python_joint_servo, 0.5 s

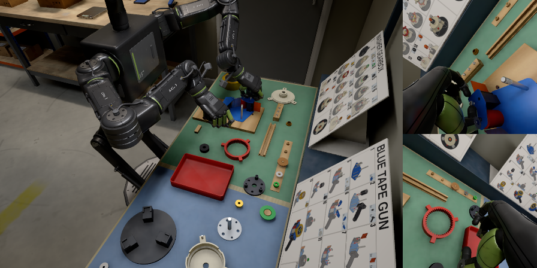R joints 93 40 -91 126 56 -93 95, 447 -122 152, 0 0 -100, 98 -18 0, 27, tips 16 18 107, 16 76 108, 6 43 74, -10 40 66, -21 39 59. L joints 105 34 -122 114 51 -73 86, 496 167 74, 0 27 -96, -100 1 1, 8, tips 18 -29 107, 19 -62 108, 6 -43 67, -10 -41 59, -22 -40 54. Torso joints 437. Base. Camera 712 -769 799, -33 63 -70, 92 40 -7
right.servo_j([1.627, 0.699, -1.585, 2.191, 0.973, -1.626, 1.652])
right.gripper.move(0.027)
right.move_thumb(0.016, 0.018, 0.107)
right.move_index(0.016, 0.076, 0.108)
right.move_middle(0.006, 0.043, 0.074)
right.move_ring(-0.010, 0.040, 0.066)
right.move_little(-0.021, 0.039, 0.059)
left.servo_j([1.835, 0.589, -2.126, 1.990, 0.893, -1.276, 1.501])
left.gripper.move(0.008)
left.move_thumb(0.018, -0.029, 0.107)
left.move_index(0.019, -0.062, 0.108)
left.move_middle(0.006, -0.043, 0.067)
left.move_ring(-0.010, -0.041, 0.059)
left.move_little(-0.022, -0.040, 0.054)
torso.move(0.437)
base.move(0.000, 0.000, 0.000)

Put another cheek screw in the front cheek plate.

right.gripper.move(0.026)
right.move_little(-0.021, 0.039, 0.060)
left.servo_j([1.872, 0.603, -2.101, 2.003, 0.938, -1.294, 1.469])
left.gripper.move(0.010)
left.move_index(0.018, -0.065, 0.108)
left.move_middle(0.006, -0.044, 0.074)
left.move_ring(-0.010, -0.041, 0.064)
left.move_little(-0.021, -0.038, 0.058)
